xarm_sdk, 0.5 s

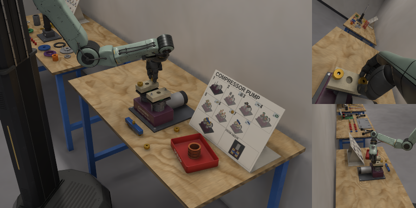R 485 273 191, 0 0 -100, -58 81 0, 19, tips 20 38 148, 30 76 149, 8 77 149, -13 48 75. Base. Camera 1029 -1315 1103, -27 80 -54, 95 31 -1
arm.set_servo_cartesian([485.0, 273.3, 191.0, 179.9, 0.2, -144.4])
arm.set_gripper_position(144)
arm.move_thumb(20.3, 38.0, 147.8)
arm.move_index(30.1, 76.0, 148.8)
arm.move_middle(7.8, 77.1, 149.0)
arm.move_ring(-13.3, 48.4, 74.7)
base.move(0.0, 0.0, 0.0)

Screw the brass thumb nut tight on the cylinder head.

arm.set_servo_cartesian([484.7, 274.4, 191.4, 179.9, 0.0, -181.0])
arm.set_gripper_position(32)
arm.move_thumb(21.2, 54.5, 142.9)
arm.move_index(29.5, 70.5, 147.8)
arm.move_middle(7.8, 68.4, 146.6)
arm.move_ring(-13.3, 50.0, 68.9)
base.move(0.2, -0.1, 0.0)
